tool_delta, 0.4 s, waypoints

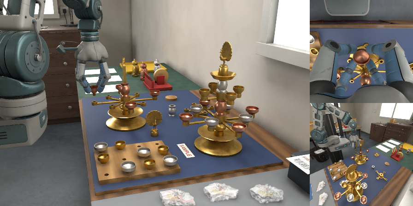R -214 290 1002, 0 100 -1, 49 1 87, 35, tips 0 -26 157, 27 0 157, 0 28 157, -27 0 157. Base. Camera 460, 0 33 94, 100 0 0

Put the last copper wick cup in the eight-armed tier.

R509510501499501500485t500507497i489500496m500488495r511500495 B500500500
